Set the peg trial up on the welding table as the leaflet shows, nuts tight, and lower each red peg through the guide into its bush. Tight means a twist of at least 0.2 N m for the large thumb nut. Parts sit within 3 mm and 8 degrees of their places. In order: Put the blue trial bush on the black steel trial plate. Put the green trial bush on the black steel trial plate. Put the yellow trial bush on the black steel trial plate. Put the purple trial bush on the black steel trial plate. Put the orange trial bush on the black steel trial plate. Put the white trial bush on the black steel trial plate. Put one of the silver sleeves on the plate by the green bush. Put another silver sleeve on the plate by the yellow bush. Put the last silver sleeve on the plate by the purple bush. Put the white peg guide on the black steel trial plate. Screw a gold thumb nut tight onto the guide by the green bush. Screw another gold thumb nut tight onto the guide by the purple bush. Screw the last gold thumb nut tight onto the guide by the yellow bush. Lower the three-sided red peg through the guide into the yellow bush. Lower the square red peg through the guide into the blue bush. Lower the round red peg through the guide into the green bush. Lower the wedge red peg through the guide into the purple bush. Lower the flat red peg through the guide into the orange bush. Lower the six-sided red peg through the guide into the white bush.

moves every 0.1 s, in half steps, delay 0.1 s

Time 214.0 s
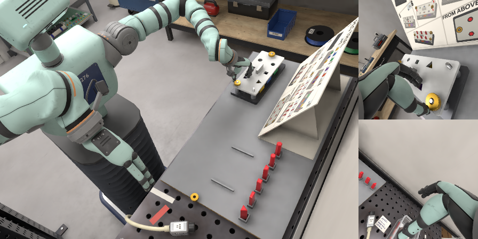C551 R454616313500600500576500435081t513490603i518589604m503589605e365583307 L528696450499600500411499454041t501492603i517438605m503438605e477642507

L496498475t514488499
L487496475500496500500t513496500
L479496486502496499500t510503501
L474496497499496498500t506506502
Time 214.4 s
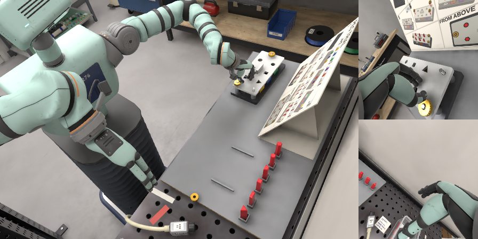C551 R455616313499600500576500435081t513490603i518589604m503589605e365583307 L528697445499600500413499451021t513471602i517438605m503438605e479645503

L475496508500496500500t503508502
L477498512500496500500t499510502
L476498501t494513503
L474496493t491516503
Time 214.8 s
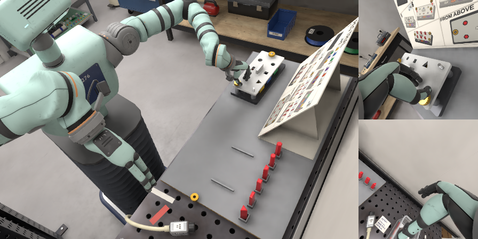C551 R454616313500600500576500435081t513490603i518589604m503589605e365583307 L524697446501600500414500448021t525471602i517438605m503438605e479643504

L480496492t489517503
Lt490508501
Lt495500500
L500498500t498497500
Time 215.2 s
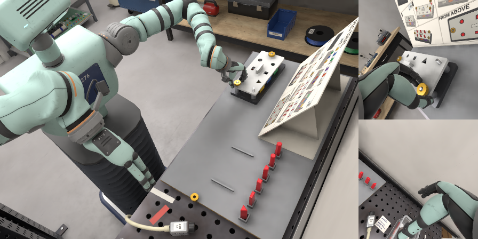C551 R454616313500600500576500435081t513490603i518589604m503589605e365583307 L521696444501600500414500448037t515487605i517438605m503438605e479643504

Lt500496500
hold
L495496503t500497500i500501500m500501500
L493496504t500493498i500505499m501503499
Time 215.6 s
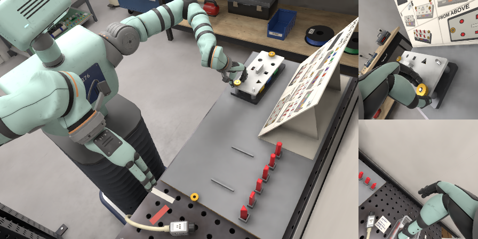C551 R454616313500600500576500435081t513490603i518589604m503589605e365583307 L521697444500600500414500448033t513484605i517438605m503438605e479643504

L495496503t500494500i500505500m500505500
Li500505500m500505500
L498496501500502500500t500497500i500504500m500505500
Lt500501500i500499500m500505500
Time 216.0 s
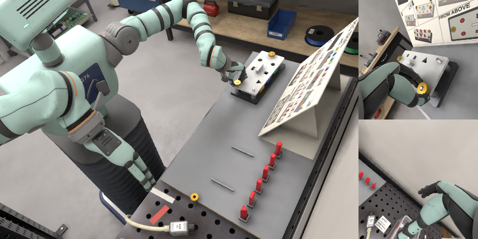C551 R454616313500600500576500435081t513490603i518589604m503589605e365583307 L521697445500600500414500448024t513478605i517442605m503442605e479643504

L496498502500516500500t501490498i500505499m500502499e491506509
L496498502500538500500t502481494i500511497m500504498
L496496502500560500500t502480493i500513496
L498496501500582500500t501479493i500514496m501505498e454480546
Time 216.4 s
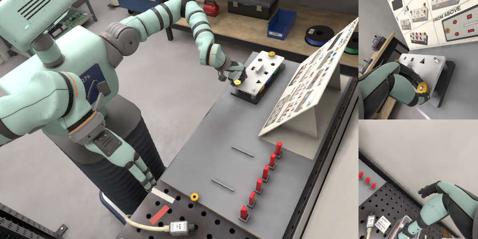C551 R454616313500600500576500435081t513490603i518589604m503589605e365584307 L521697445500600500408500461019t514476604i518444605m503445605e476642507

L500496500500594500500t500478492i499516495m501505498
L500496500499596498500t498476491i499518494m501506498
L500496500499596498500t497478491i499517494e458510532
L500496500500598500500t495479491i500516494
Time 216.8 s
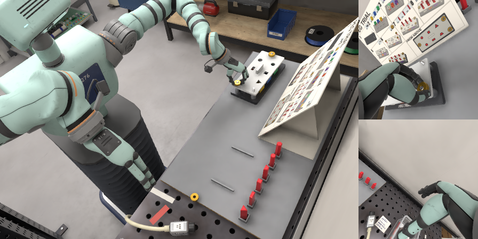C551 R454616313500600500576500435081t513490603i518589604m503589605e365583307 L521697445499600500404499527017t518475604i517444605m503446604e466639517

L500496500500598500500t493481492i499515495m501504498e492500506
L500496500499596498500t491483493i499514495
L501496502497596499500t489484494
L505496504500598500500t487485494i500512496m500505498e532546470
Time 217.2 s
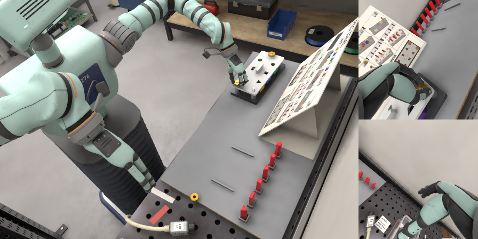C551 R454616312500600500576500435081t513490603i518589604m503589605e365583307 L520697445500600501447499585014t522472603i517446605m504446604e463641520

L506496504500590500500t493486495i500510497
L506496504498574501500t492486495i500512497m500507498
L508496503500550500500t491489496i500510497
L506498504503524501500t490494498
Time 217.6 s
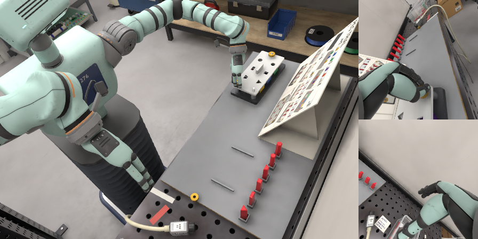C551 R453616313500600500576500435081t513490603i518589604m503589605e365583307 L520696445500600499509501600003t525464600i518448604m503447604e469649513

Lt488497500i499508497m500504499
Lt488501501i499507498m500503499
Lt487503502i499505499m500502500
Lt490505502i500504499m501501500
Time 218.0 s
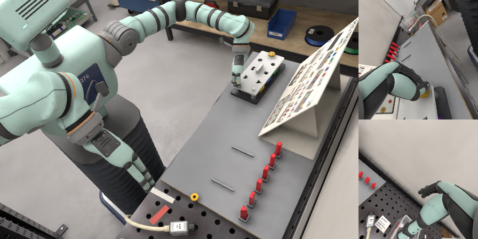C551 R454616312500600500576500435081t513490603i518589604m503589605e365583307 L520696444500600500519500598002t527462600i517448605m503448604e471649512

Lt490511504i500498500m501497500
Lt489518504i500493500m500492500
Lt489521504i500491500m500491500
Lt486524504i500492500
Lt485522503
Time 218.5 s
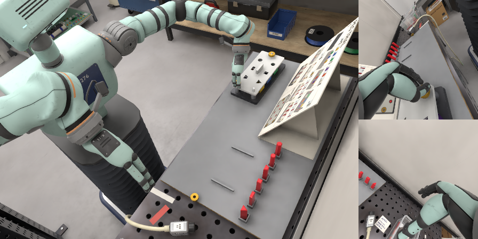C551 R454616313500600500576500435081t513490603i518589604m503589605e365583307 L520696444500600500519500598015t525469601i517442605m503441605e471649512

Lt486515500i500499500
Lt496502500
Lt501495500
hold
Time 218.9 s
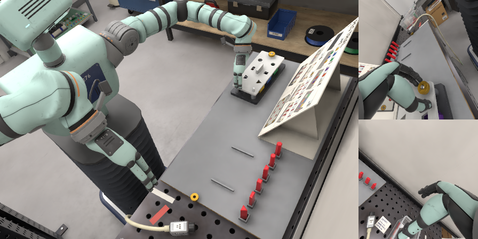C551 R455616313499600500576500435081t513490603i518589604m503589605e365583307 L522697445500600500519500598040t509490604i517438605m503438605e471649511

L497488499
L497478499
L495468494
L489458483
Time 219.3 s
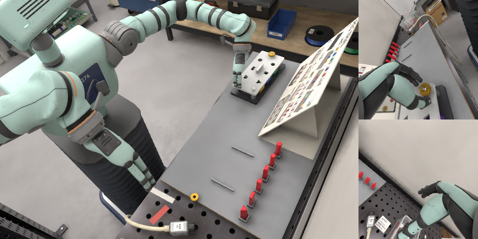C551 R454616313500600500576500435081t513490603i518589604m503589605e365583307 L521695445500600500520500598034t512484604i517438605m503438605e471647512

L481460463500498500500
L468476438500496500500
L459492420498496501500
L457502410497496499500
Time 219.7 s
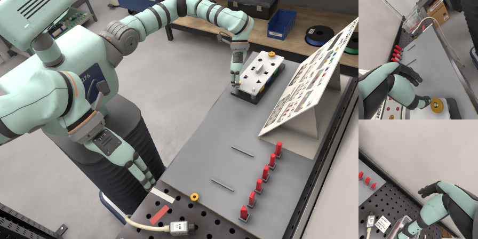C551 R454616313500600500576500435081t513490603i518589604m503589605e365583307 L517688436500600501518499598033t512484604i517438605m503438605e473643510

L455506406497496499500
L455506406498494501500
L454508405498494501500
L454508405497496499500
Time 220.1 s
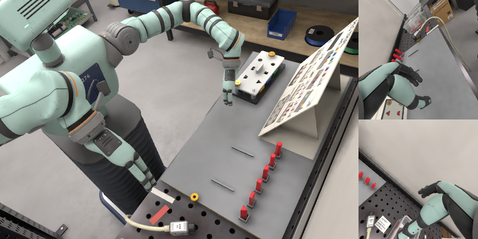C551 R454616313500600500576500435081t513490603i518589604m503589605e365583307 L508690416500600501514499599033t512484604i517438605m503438605e480647503

L454506405499496498500t501503500i500496500m500497500
L454506405499494498500
L454506405
L454506405498496501500e522546415
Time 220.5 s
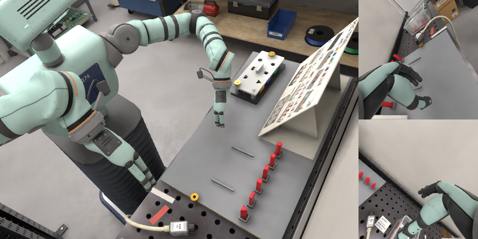C551 R454616313500600500576500435081t513490603i518589604m503589605e365583308 L499692395500600501511499599037t513486604i517436605m503436605e487654488

L454506405498494501500
L454508405
L454508405497496499500
L454508405499494498500
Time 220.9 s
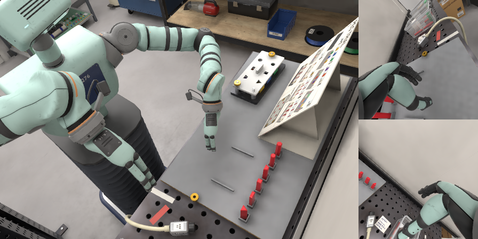C551 R454616313500600500576500435081t513490603i518589604m503589605e365583308 L489694374499600501508499600040t513487604i517434605m503435605e491662469

L454508405499494498500
L454506405497496499500
L456506408497496499500e481522404
L458506413499496498500
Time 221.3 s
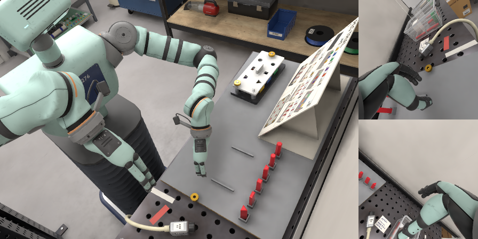C551 R454616313500600500576500435081t513490603i518589604m503589605e365583308 L480696353500600500504500600040t513487604i517434605m503435605e491666447

L464506429499496498500
L473504451
L485500474
L494498492
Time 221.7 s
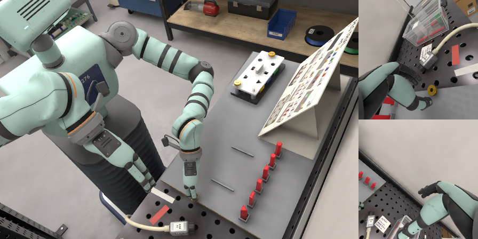C551 R454616312500600500576500435081t513490603i518589604m503589605e365583308 L473698337500600501501499600040t513487604i517434605m503435605e486668431

hold
hold
hold
hold
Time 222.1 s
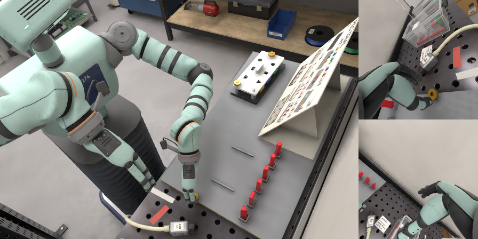C551 R454616313500600500576500435081t513490603i518589604m503589605e365583308 L472698336500600500501500600040t513487604i517434605m503435605e486668430

hold
hold
L499498503
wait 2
L501502502500498500500
L501512502
L500522500
L501530502
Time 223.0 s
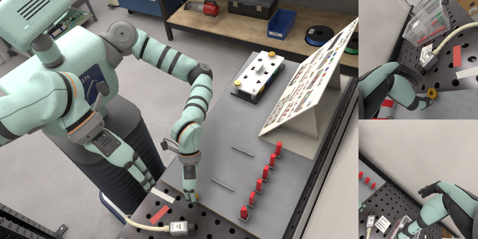C551 R454616313500600500576500435081t513490603i518589604m503589605e365583308 L472700336500600500500500600040t513487604i517434605m503435605e486669431

L499534503
L499530503t500497500i500502500m500502500
L498522501t500498500i500501500m500501500
L498512501t500492500i500504500m500502500
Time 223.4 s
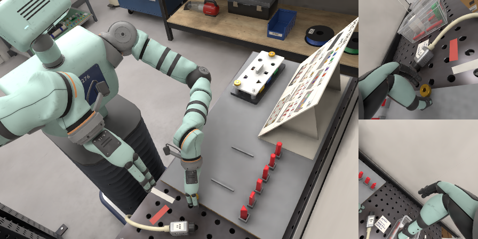C551 R454616313500600500576500435081t513490603i518589604m503589605e365583308 L473708336500600500500500600039t513486604i517435605m503435605e484673431

L498504501t500498500m500502500
Lt500495500i500503500
Lt500501500
Lt500497500i500502500
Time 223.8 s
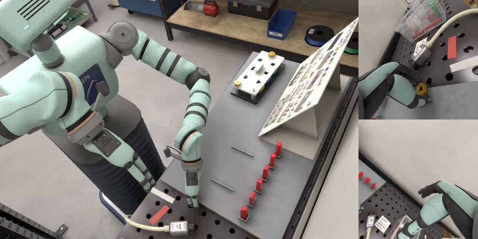C551 R454616313500600500576500435081t513490603i518589604m503589605e365583308 L472710336500600500500500600030t513481604i517439605m503438605e483674432

Lt499500500m500502500
Lt500496500i500504500m500507500
Li500504500m500504500
Lt500496500i500504500m500504500
Lt500497500i500504500m500504500
